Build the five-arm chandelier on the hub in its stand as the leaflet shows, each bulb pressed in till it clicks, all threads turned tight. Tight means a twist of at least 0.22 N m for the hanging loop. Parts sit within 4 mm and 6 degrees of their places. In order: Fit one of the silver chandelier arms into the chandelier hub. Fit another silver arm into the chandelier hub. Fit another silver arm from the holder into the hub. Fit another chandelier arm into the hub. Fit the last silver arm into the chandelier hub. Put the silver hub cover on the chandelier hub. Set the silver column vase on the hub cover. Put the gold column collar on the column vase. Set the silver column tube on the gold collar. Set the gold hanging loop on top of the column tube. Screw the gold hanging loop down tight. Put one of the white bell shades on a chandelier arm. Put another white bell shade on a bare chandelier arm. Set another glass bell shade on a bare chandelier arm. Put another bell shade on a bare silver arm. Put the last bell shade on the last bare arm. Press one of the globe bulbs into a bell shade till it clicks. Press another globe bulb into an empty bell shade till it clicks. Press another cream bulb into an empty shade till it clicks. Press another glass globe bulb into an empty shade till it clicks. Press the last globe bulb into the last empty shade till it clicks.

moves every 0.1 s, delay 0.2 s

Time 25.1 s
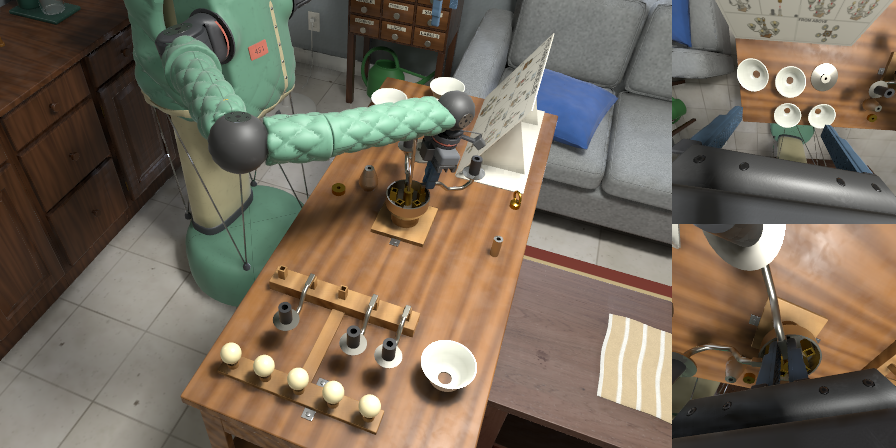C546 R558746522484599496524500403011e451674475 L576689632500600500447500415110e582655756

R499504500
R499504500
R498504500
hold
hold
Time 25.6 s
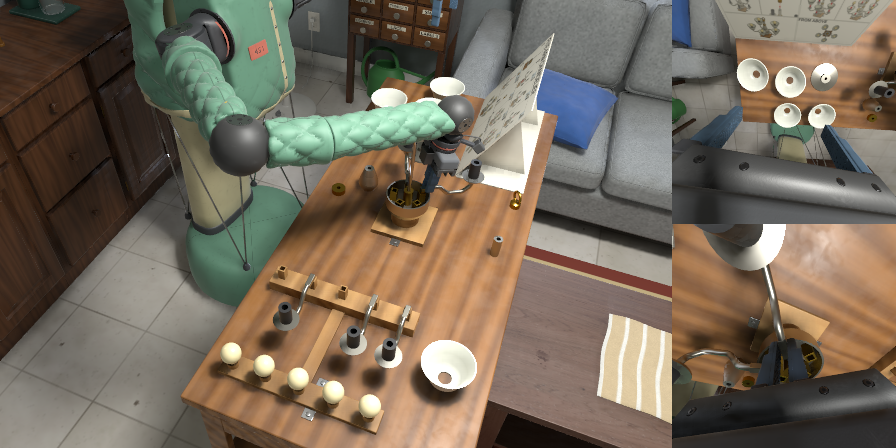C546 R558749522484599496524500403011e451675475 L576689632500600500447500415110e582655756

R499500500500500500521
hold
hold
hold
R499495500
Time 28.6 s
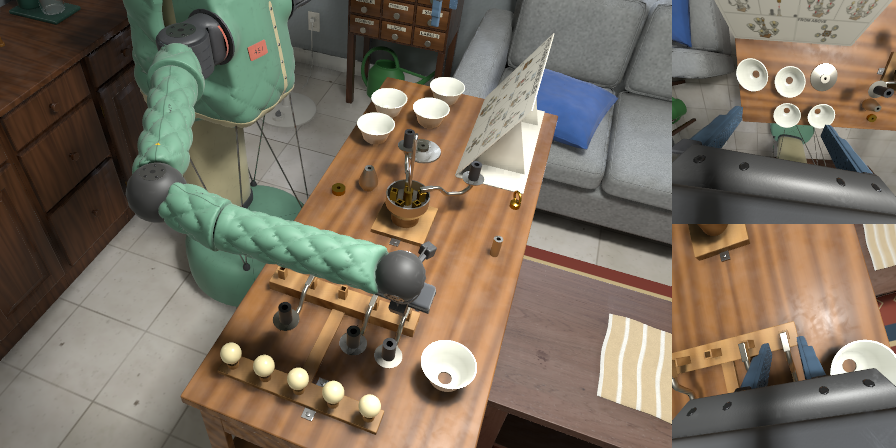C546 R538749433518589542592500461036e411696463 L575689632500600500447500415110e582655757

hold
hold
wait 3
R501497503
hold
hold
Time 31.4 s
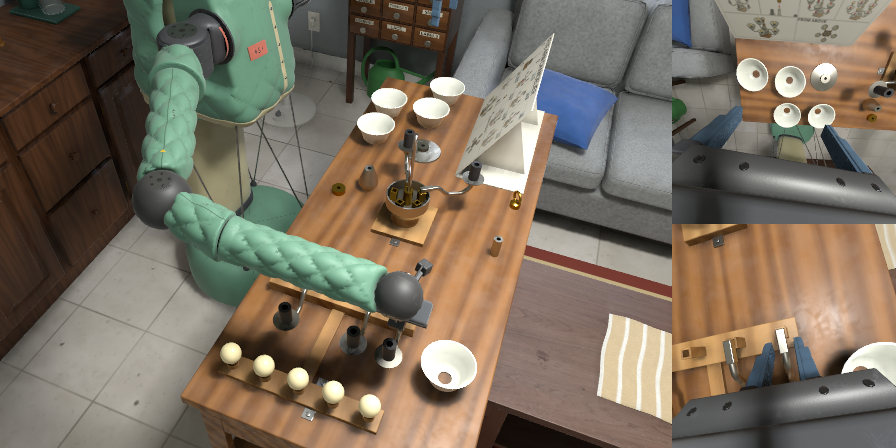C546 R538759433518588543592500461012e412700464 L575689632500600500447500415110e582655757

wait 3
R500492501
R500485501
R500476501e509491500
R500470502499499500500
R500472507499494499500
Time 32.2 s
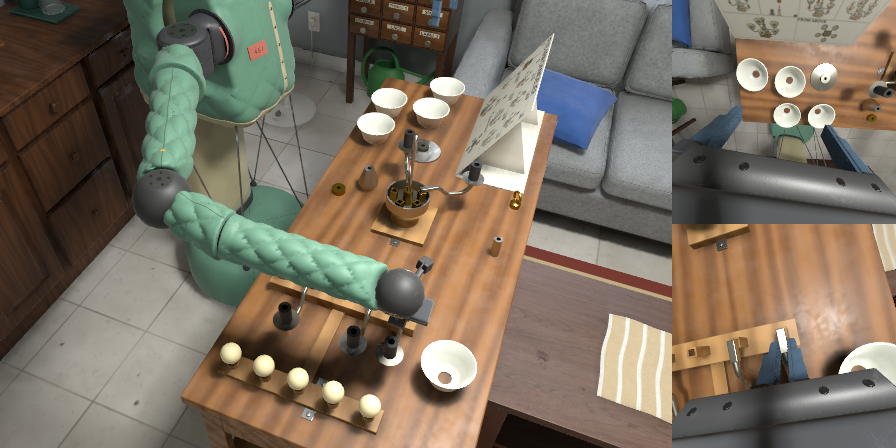C546 R538754433518588544592501461011e413698463 L575689632500600500447500415110e582655757

R501478514499489500500
R504482526500486500500
R507482539500484500500
R508483547499484500500
R509485550499485501500e518494503
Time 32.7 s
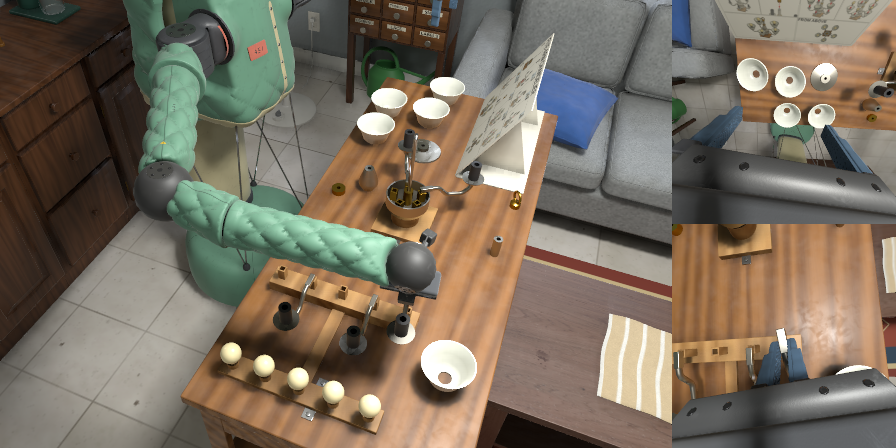C546 R540743444509589546598500480011e415694464 L575689632500600500447500415110e582655757

R509487551499487501500
R510490551500488500500
R510493551500489500500
R510494551500489500500e521498504
R510494550499489500500
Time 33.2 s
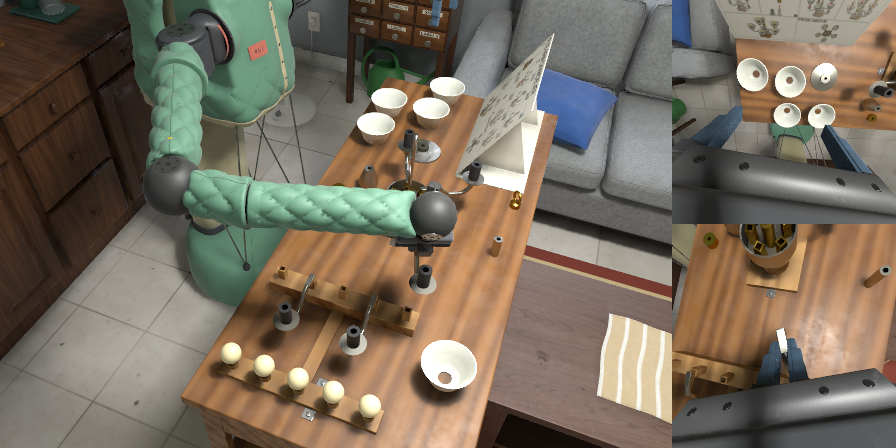C546 R545738470498589545600500505011e421692465 L575689632500600500447500415110e582655756

R510495550499488500500
R510496552499486499500
R509499550500485500500
R508500543500484500500e533499508
R506501533500484500500
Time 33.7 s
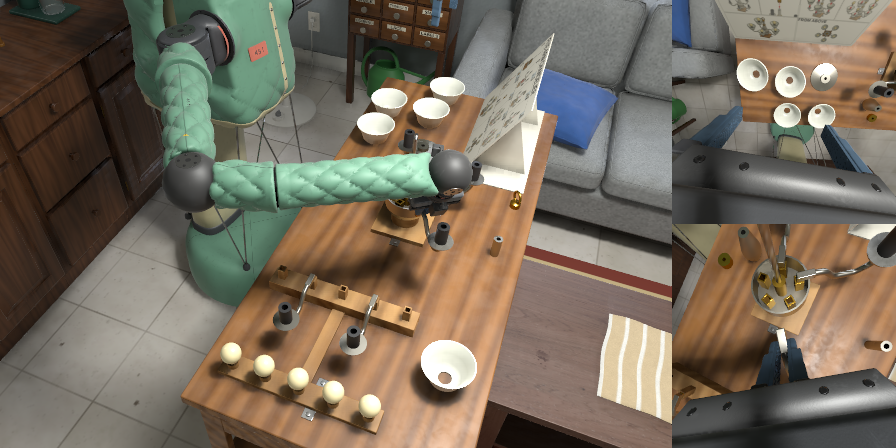C546 R551737497487590542596500529011e431691467 L575689632500600500447500415110e582656756

R503501523500486499500
R500502513499489500500
R499501506499492500500
R499501502500495500500
R499500500500497499500
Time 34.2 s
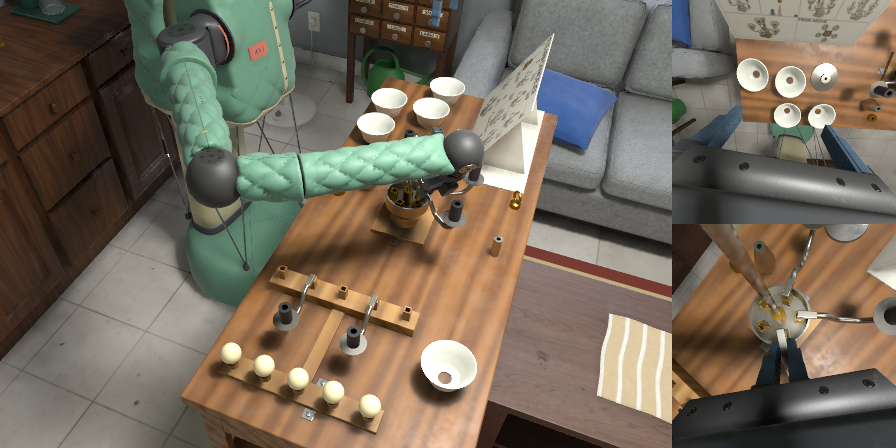C546 R553739508478590538587501550011e440690469 L575689632500600500447500415110e582655756

hold
hold
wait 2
R498499499
hold
R498499499
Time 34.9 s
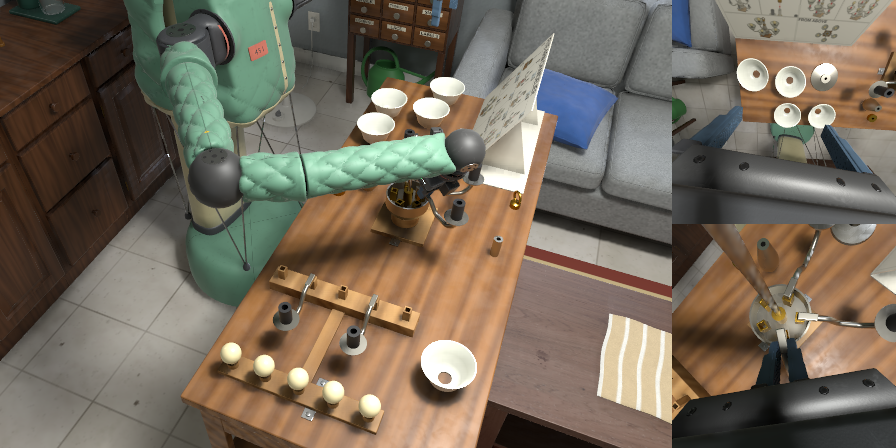C546 R553739508477590537585500552011e440691469 L575689632500600500447500415110e582655757

hold
hold
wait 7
R500500500
R500502500500499500500
R500502500
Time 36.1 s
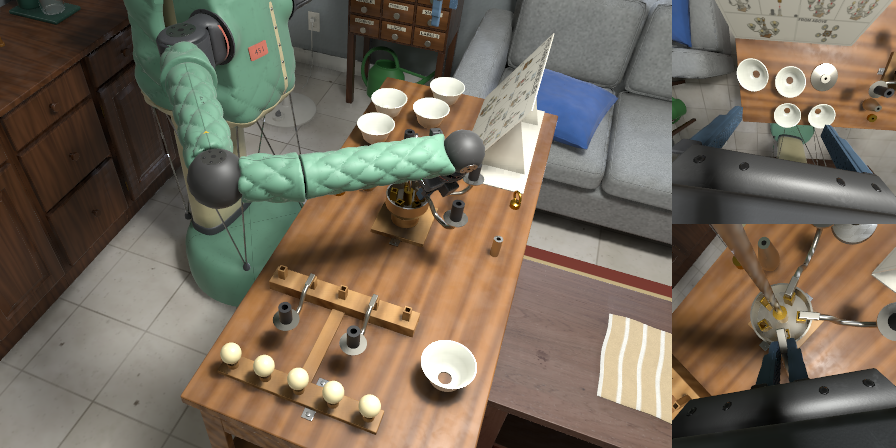C546 R553740507477590537585500552011e440691469 L575689632500600500447500415110e582655756

R499502501
R499501501
R499501500
R499501500
R499502500
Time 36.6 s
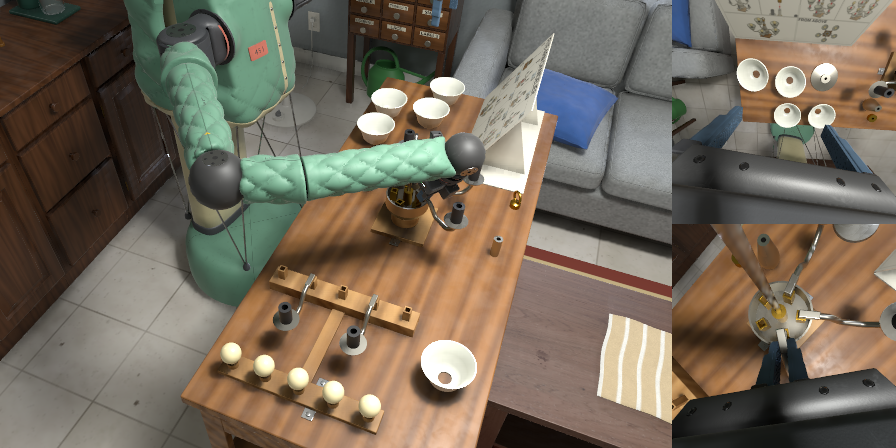C546 R553741507477590537585500553011e440692469 L575689632500600500447500415110e582655756

R499502500
R499503500
R498504501
R498504501
R499504500
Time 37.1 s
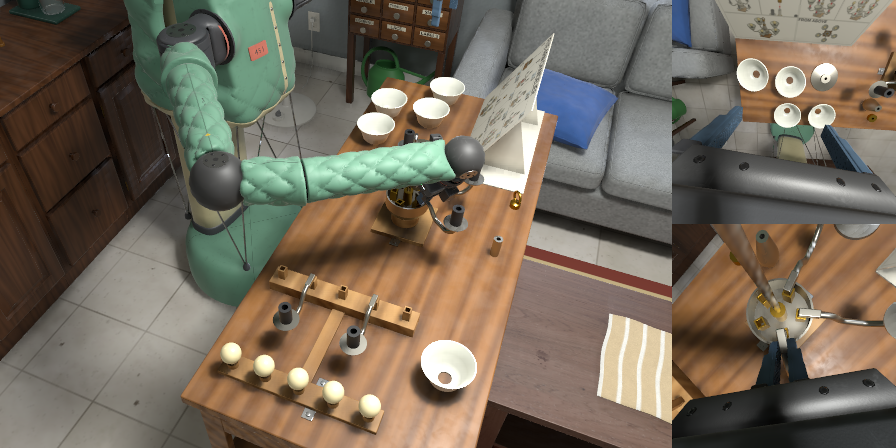C546 R553744507477590537585500553011e440693469 L576689632500600500447500415110e582655756

R499504500
R499504500
R499504500
R499504500
R499504500
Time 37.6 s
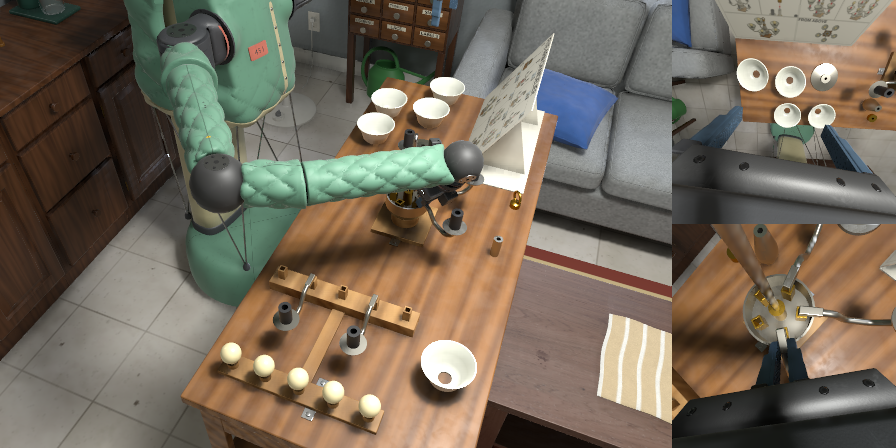C546 R553747507477590538585500553011e440694469 L575689632500600500447500415110e582655756

R498504501
hold
hold
R499499500500500500521
hold
hold
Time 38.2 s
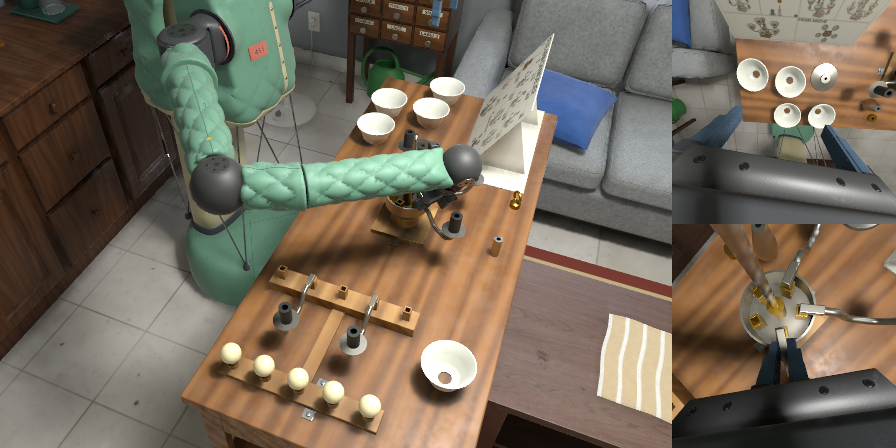C546 R553749507477590538585500553011e440695469 L575689632500600500447500415110e582655756

L499499500
hold
R500492498
R502484495e509493503
R502481490500504500500
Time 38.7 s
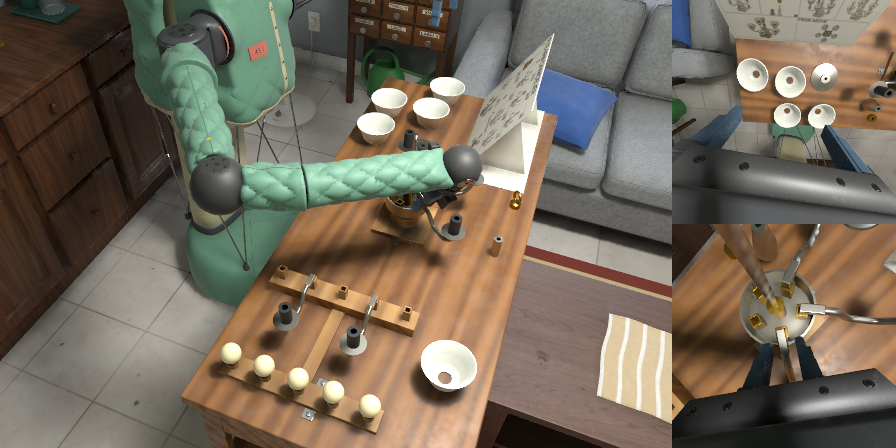C546 R554748507477590537585500553032e440695469 L576689632500600500447500415110e582655756

R499482485500510500500
R491486474500515500500
R483488462501517500500
R477491455501517500500e472499493
R475494453500516500500
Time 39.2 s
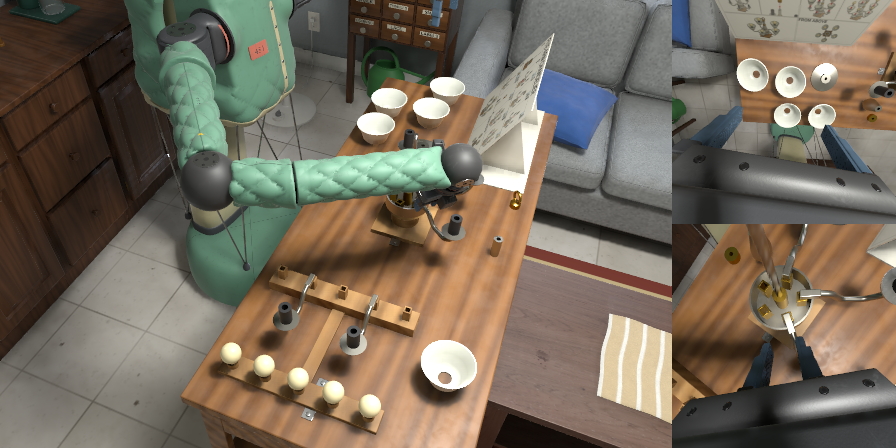C546 R551740495484590542594500535032e432692467 L576689632500600500447500415110e582655756

R475496454500515500500
R474499453501515500504
R472502453501514500500
R472503454500514500500e476504497
R472505454500515500500e476502498
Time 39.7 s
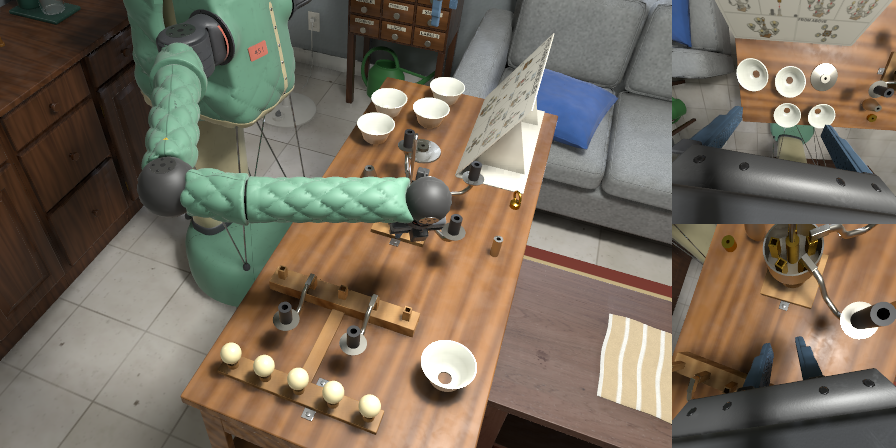C546 R537739470497589546600500508036e413693464 L575689632500600500447500415110e582656756

R473507455500516500500e478502499
R475510458500516500500
R479511462500517500500
R483511470500516500500
R489510481500514500500
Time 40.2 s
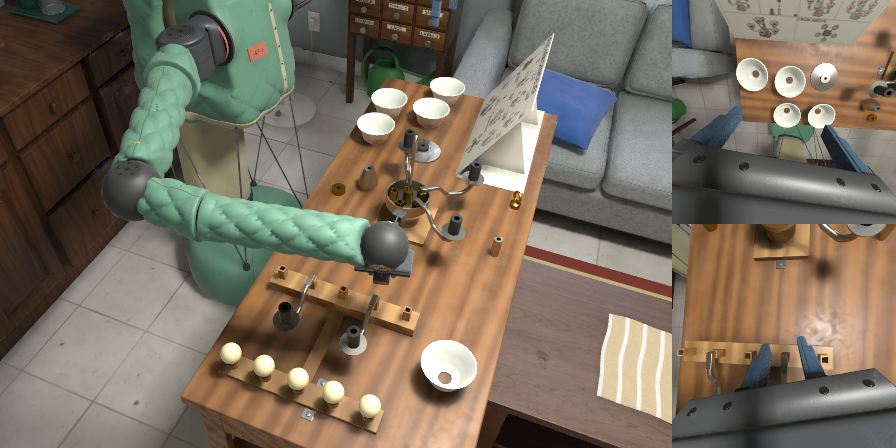C546 R523745446510589545598500478036e397695463 L575689632500600500447500415110e582656756

R494506491500510500500
R498503497500507500500
R500501500499504500500
R500500501
R500498502500500500500
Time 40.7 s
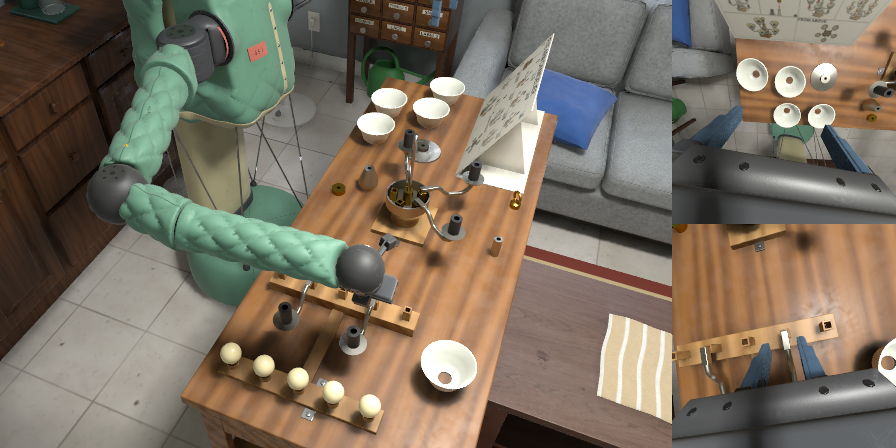C546 R520749440518588543592500461036e392696463 L575689632500600500447500415110e582656756

R499498502
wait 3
R500498501
hold
hold
R500502502
R500509502
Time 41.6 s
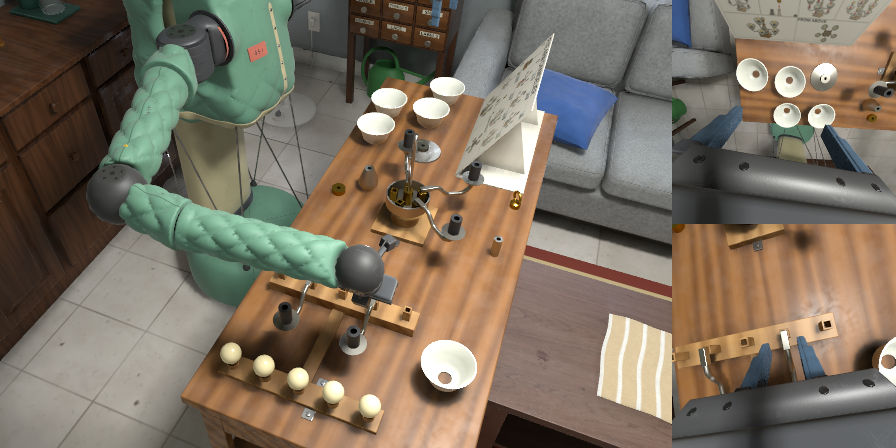C546 R520749440518588543592500461036e392696463 L575689632500600500447500415110e582656756

R500514502
R500517502
R500515502
R499511501
R499506501
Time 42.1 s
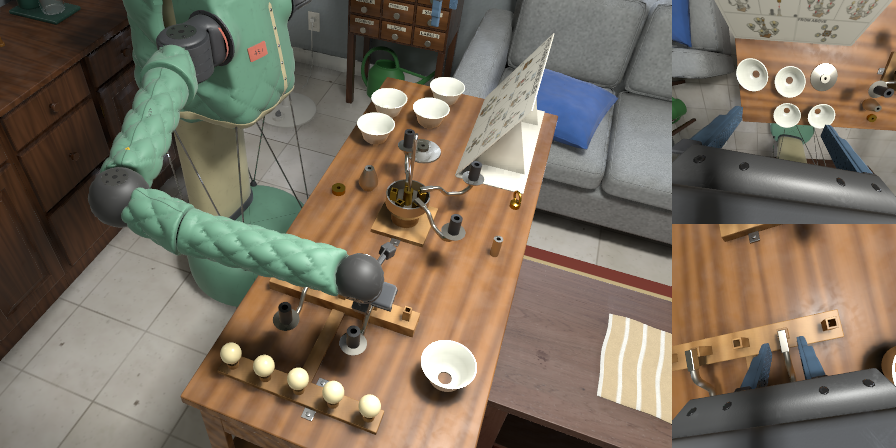C546 R520757441518588543592500461036e392699463 L575689632500600500447500415110e582656756

hold
hold
R500498502500500500464
hold
hold
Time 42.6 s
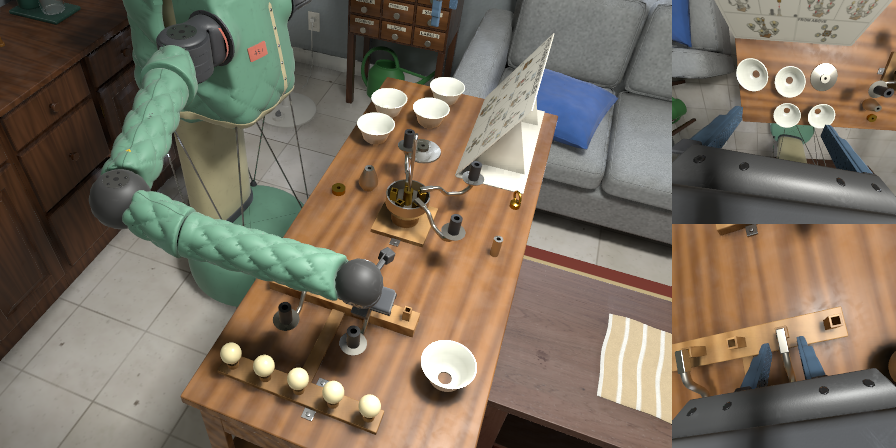C546 R520759441518588543592500462030e392700463 L575689632500600500447500415110e582656756

hold
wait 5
R500497502e507497500
hold
hold
hold
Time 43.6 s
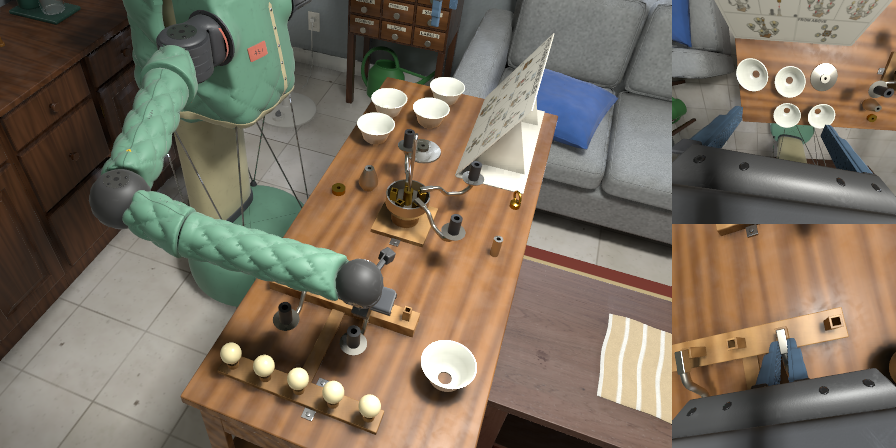C546 R520759441518588543592500461011e392698463 L575689632500600500447500415110e582655756

R500497502
R500491501
R500484501
R499476501
R500473502
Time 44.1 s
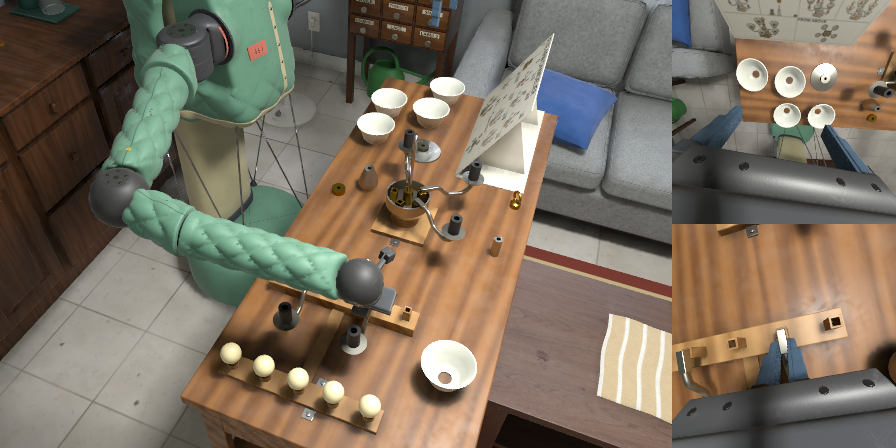C546 R520757441518588543592500462011e392698463 L575689632500600500447500415110e582655757

R502476510499501500500
R504482520
R506486532499501500500
R508487540500502500500
R510486547500502500500e505494500
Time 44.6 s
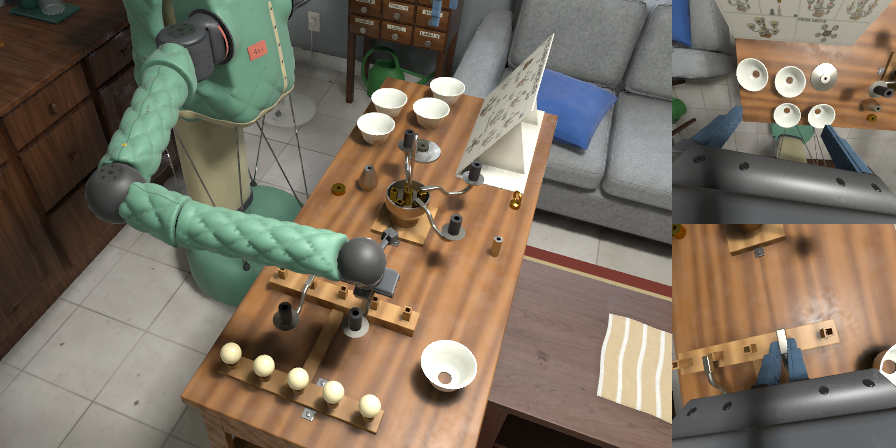C546 R522747446518589543592500460011e391696464 L575689632500600500447500415110e582655757

R511485549
R511485552500502500500
R511487552
R511487550500502500500
R511487551499502501500e517495499
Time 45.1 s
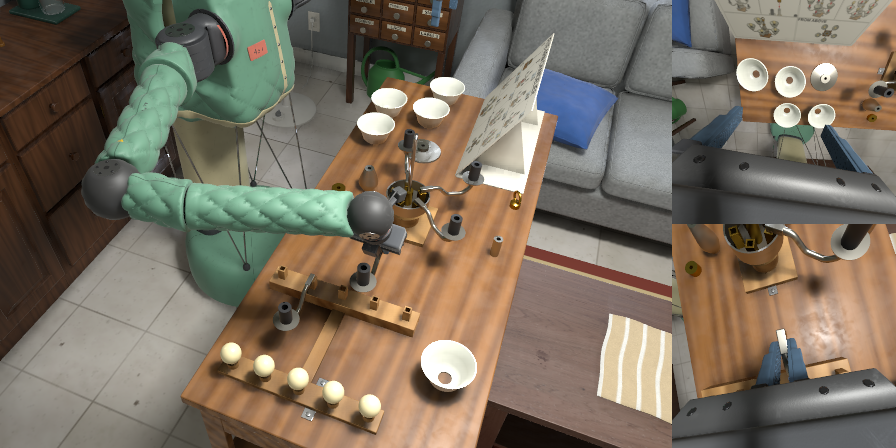C546 R528740474520589542590500457011e391693464 L575689632500600500447500415110e582655756

R511488551499503501500e518493500 Le503502496
R511490552499504500500e519492500
R510497547499508500500
R511499542499511500500
R507505530500512500500
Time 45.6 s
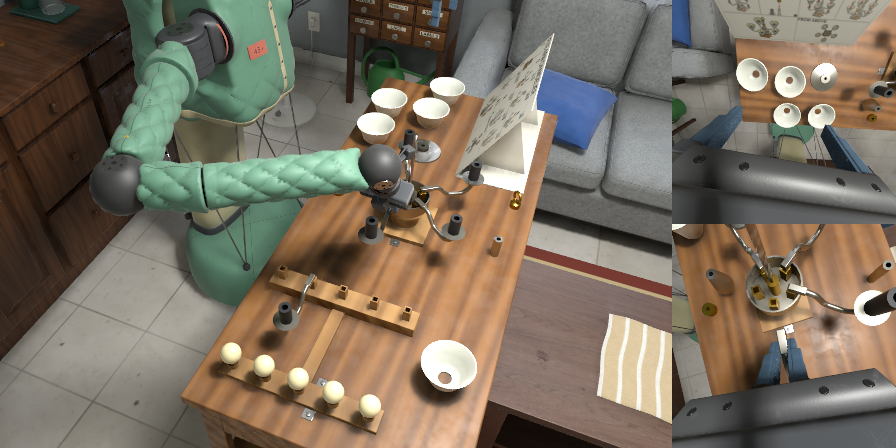C546 R534736498522589539588500452011e397690463 L575689632500600500447500415110e582656756

R504507517500511500500
R502506508500508500500
R500504503499505501500
R500501501499503501500
hold
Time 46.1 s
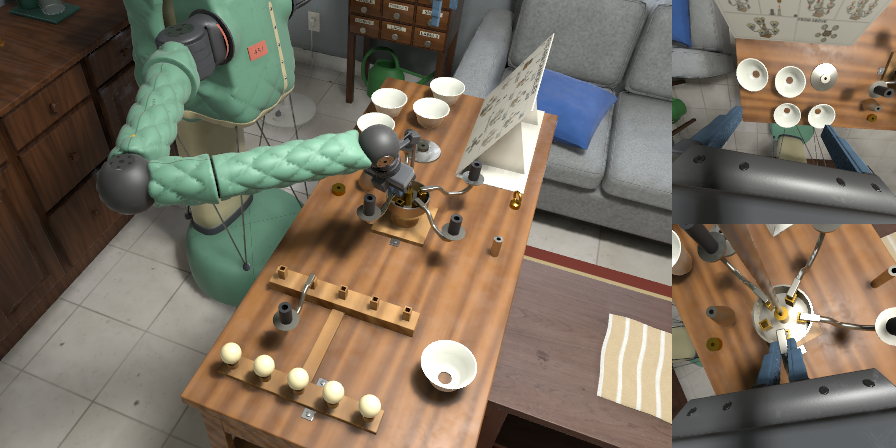C546 R538739509528590534577500436011e398690463 L575689632500600500447500415110e582656756

hold
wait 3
R499499500
hold
hold
hold
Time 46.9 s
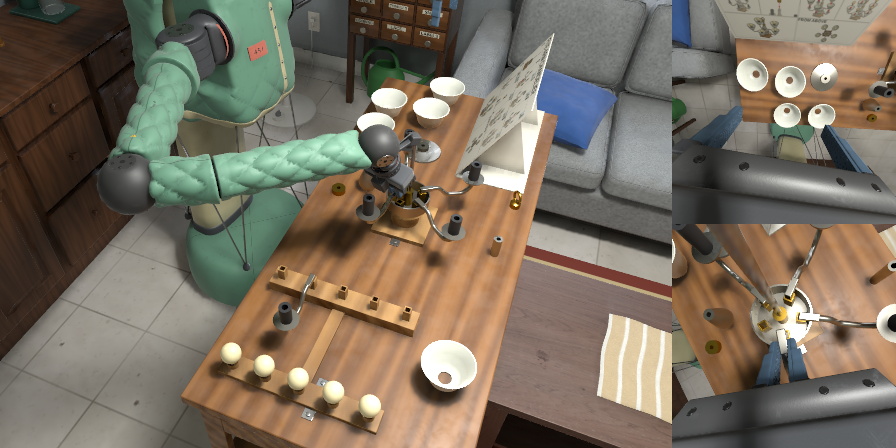C546 R538739509528590533576500435011e398690463 L575689632500600500447500415110e582656756

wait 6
R499500500500499499500
R499502500
R499502501
R499501501
R499501501
R499501501
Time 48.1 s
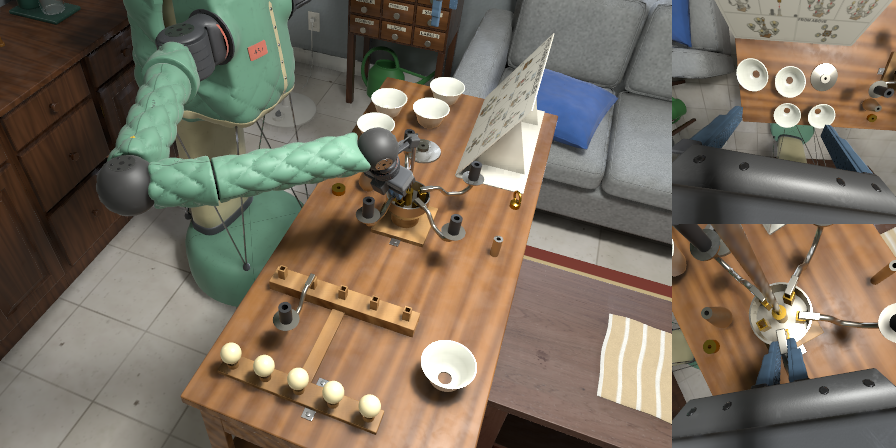C546 R538741509529590534577500436011e398691463 L575689632500600500447500415110e582656756

R500501501
R500501501
R500502501
R499503501
R499504501
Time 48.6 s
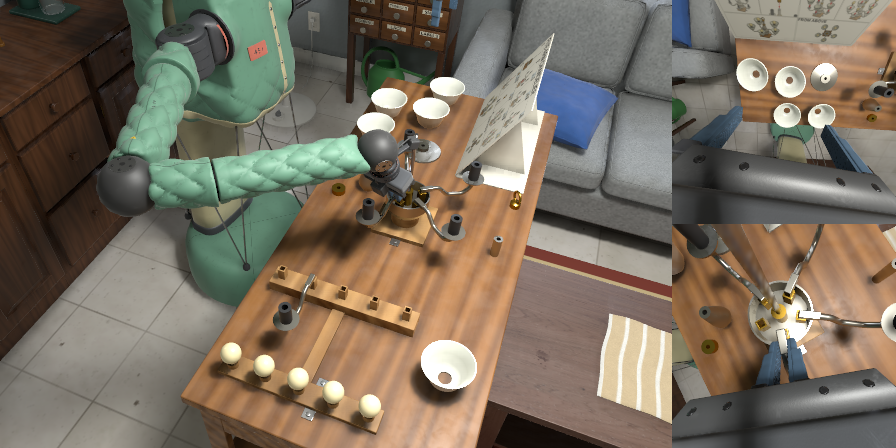C546 R538743509529590534577500436011e398692463 L575689632500600500447500415110e582656756

R499504501
R500504501
R500504501
R499504501
R499504501
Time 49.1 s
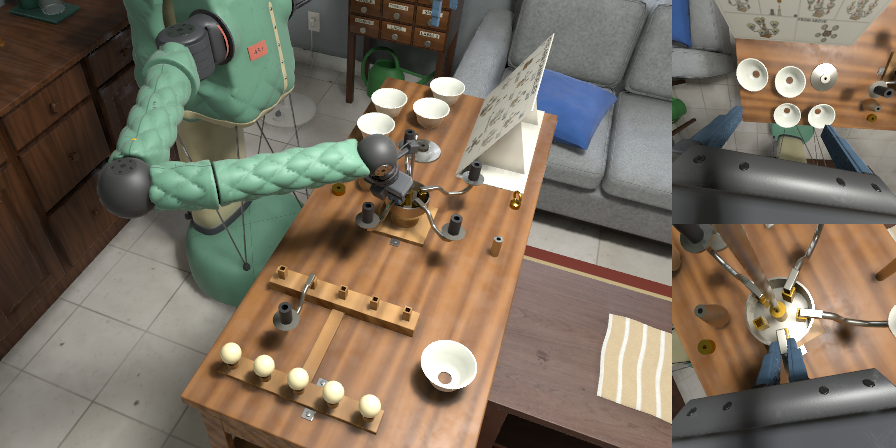C546 R538745509529590534577500436011e398693463 L575689632500600500447500415110e582656756

R499504501
R500504501
R500503501e507498500
Re507497500
hold
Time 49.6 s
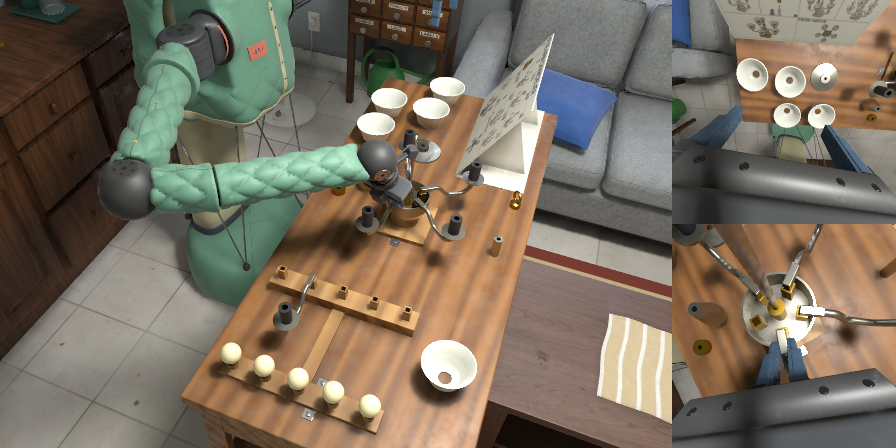C546 R538749509529590534577500436011e398693463 L575689632500600500447500415110e582656756

hold
hold
R499499502500500500521
hold
hold
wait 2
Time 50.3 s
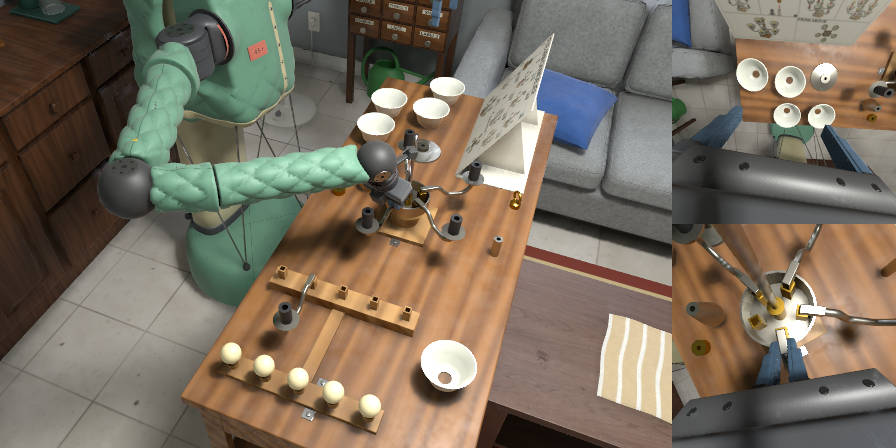C546 R537749509529590534576500436026e398693463 L575689632500600500447500415110e582656756

hold
R498495499
R496487496
R492478492500499500500
R488473487500497500500
R483470482500496500500
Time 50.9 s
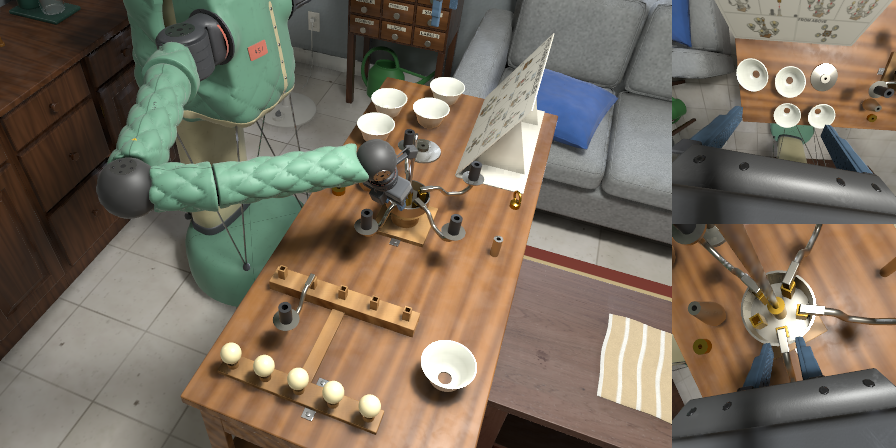C546 R537746508529590534577500436032e396692463 L575689632500600500447500415110e582656756

R477468476500495500500
R471469470500494500500
R468476467501494500500e476496503
R467484465501494500504 Le502500496
R464491462500494500500
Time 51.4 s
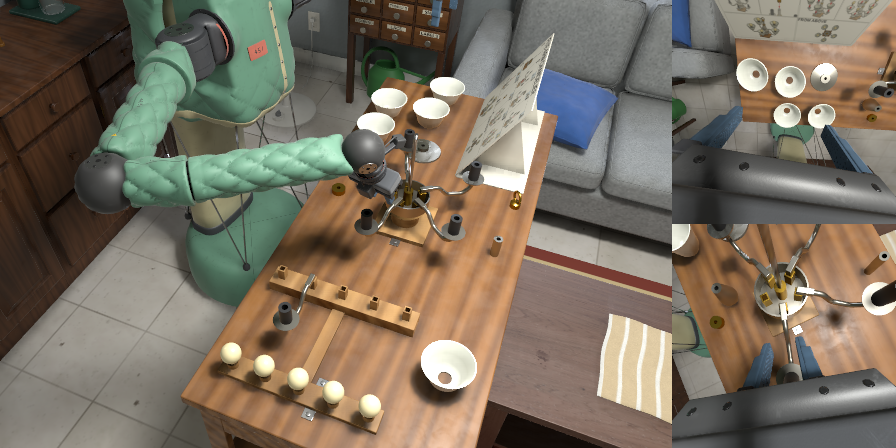C546 R525731495526589536582500443032e383690465 L575689632500600500447500415110e582656756

R463499463500494500500
R464509465500495500500
R465512464500496500500
R466516465500496500500
R467519468500496500500
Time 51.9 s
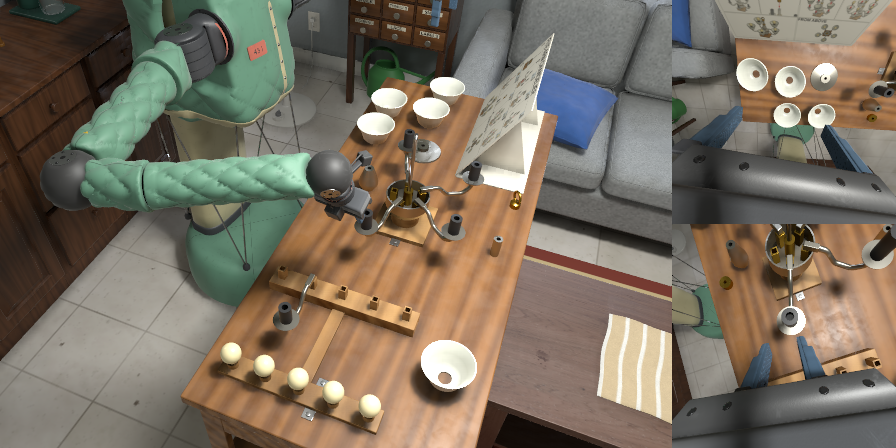C546 R506730475523589540587499451036e366692468 L575689632500600500447500415110e582655756

R468521469500496500500
R471523473500496501500
R477522479500496501500
R485520486500496500500
R491516493500497500500
